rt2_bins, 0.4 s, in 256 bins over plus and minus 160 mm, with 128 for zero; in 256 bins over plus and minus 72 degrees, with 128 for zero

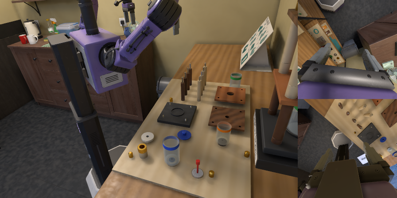R 385 -171 379, 0 0 -100, 0 -100 0, 94. L 413 360 356, 0 0 -100, 0 100 0, 94. Base. Camera -196 -1019 627, 38 76 -53, 86 -50 -10

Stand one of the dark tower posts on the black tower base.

0 128 127 128 128 128 128 0 129 127 128 128 128 128 0 128 128 112
